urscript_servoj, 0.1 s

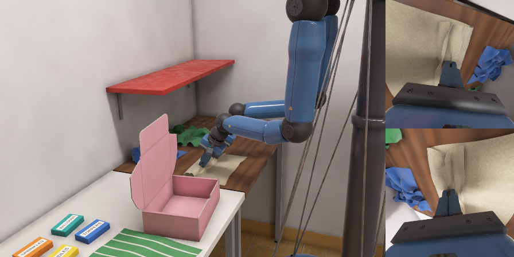R joints -24 -3 91 -7 -60 -66, 492 -54 37, 48 10 -87, -87 -1 -49, 6. L joints -24 -4 92 -7 -59 -66, 491 58 38, 49 -10 -87, 87 0 49, 3. Torso joints 777. Base. Camera -91 1332 642, 42 -86 -31, -90 -42 -5
servoj([-0.4261, -0.0501, 1.5944, -0.1209, -1.0412, -1.1446]) # right
rq_move(239) # right
servoj([-0.4169, -0.0611, 1.6061, -0.1185, -1.0353, -1.1488]) # left
rq_move(247) # left
set_torso([0.777])
set_base([0.000, 0.000, 0.0000])

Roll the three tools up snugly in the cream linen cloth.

servoj([-0.4230, -0.0432, 1.5835, -0.1149, -1.0456, -1.1490]) # right
rq_move(247) # right
servoj([-0.4138, -0.0542, 1.5953, -0.1125, -1.0397, -1.1531]) # left
rq_move(255) # left
